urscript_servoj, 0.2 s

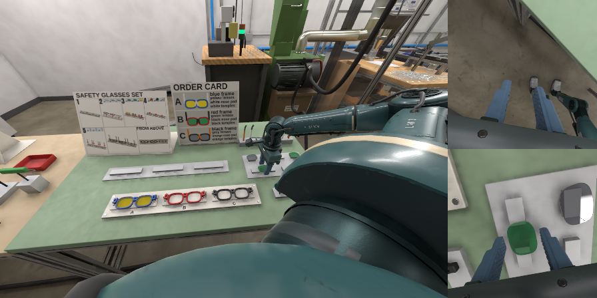R joints 48 94 -75 111 -97 63 -41, 314 -465 29, 1 2 -100, 86 -50 0, 49. L joints 94 62 -100 100 -89 83 -147, 461 324 131, 0 0 -100, -9 -100 0, 32. Torso joints 470. Base. Head -40 42. Camera 94 -53 525, 57 -47 -67, -64 -77 0
servoj([0.8455, 1.6393, -1.3162, 1.9424, -1.6915, 1.0991, -0.7089]) # right
rq_move(141) # right
servoj([1.6403, 1.0805, -1.7425, 1.7482, -1.5569, 1.4508, -2.5657]) # left
rq_move(180) # left
set_torso([0.470])
set_base([0.000, 0.000, 0.0000])
set_head([-0.6907, 0.7336])

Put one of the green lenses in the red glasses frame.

servoj([0.8454, 1.6392, -1.3162, 1.9415, -1.6911, 1.0988, -0.7095]) # right
rq_move(182) # right
set_base([0.000, 0.000, -0.0002])
